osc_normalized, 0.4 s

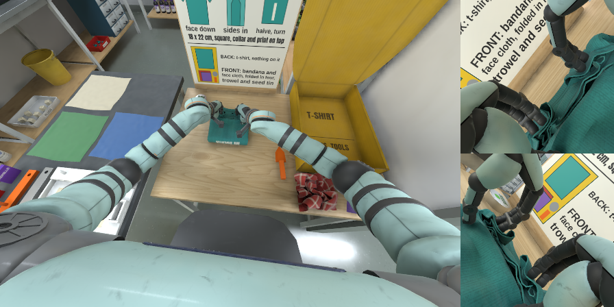R 591 27 822, 30 16 -94, 83 44 34, 31, tips 13 18 105, 17 61 106, 3 61 105. L 593 123 820, 18 -4 -98, -96 20 -18, 30, tips 13 -18 104, 17 -61 105, 3 -61 105. Base. Head 7 55. Camera 120 9 1366, 47 7 -88, 12 -99 -1

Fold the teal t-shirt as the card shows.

[0.050, -0.001, 0.018, 0.062, -0.091, 0.002, 0.23, 0.000, 0.000, 0.000, 0.000, 0.000, 0.000, 0.000, 0.000, 0.000, 0.058, 0.001, 0.016, -0.025, -0.114, -0.002, 0.24, 0.000, 0.000, 0.000, 0.000, 0.000, 0.000, 0.000, 0.000, 0.000, 0.000, 0.000, 0.000, 0.000, 0.000]
